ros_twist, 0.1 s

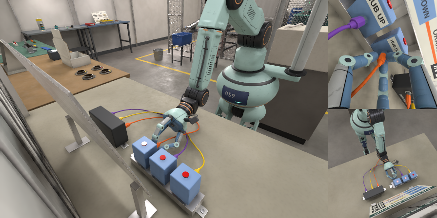R 664 -4 46, 95 6 -30, 20 -86 48, 14, tips 0 -18 145, 14 8 145, -8 7 145. Base. Camera 914 287 432, -59 -59 -55, -69 72 -4

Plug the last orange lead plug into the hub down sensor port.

twist: {linear: {x: -0.008, y: 0.002, z: 0.003}, angular: {x: -0.02, y: 0.04, z: 0.00}}
gripper: {position: 0.017}
thumb: {thumb_x: 0.000, thumb_y: -0.014, thumb_z: 0.000}
index: {index_x: 0.017, index_y: 0.011, index_z: 0.000}
middle: {middle_x: -0.039, middle_y: 0.021, middle_z: 0.001}
cmd_vel: {linear: {x: 0.000, y: 0.000}, angular: {z: 0.00}}
